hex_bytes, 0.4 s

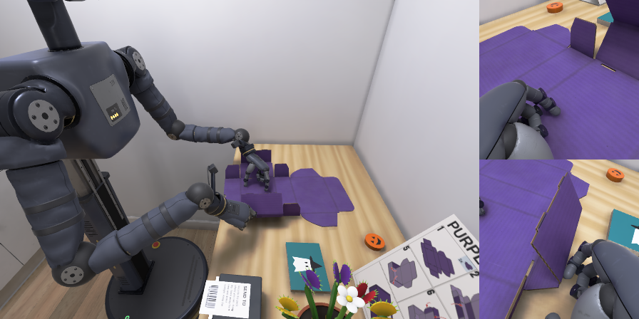R -34 606 520, -8 92 38, 99 11 -5, 27, tips 17 17 107, 16 75 106, 6 44 74, -10 40 66, -21 39 60. L 44 644 720, -16 88 -44, -92 2 39, 50, tips 19 0 124, 16 -88 126, 7 -44 74, -10 -40 65, -21 -39 58. Base. Camera 660, -2 57 82, 100 4 0

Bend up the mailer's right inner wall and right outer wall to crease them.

69C7FE6A27BC77EA65B8A80080080080580B8118008008008008008008008008008008008008008008007F6800800800800800800800800800800800800800800800800800800
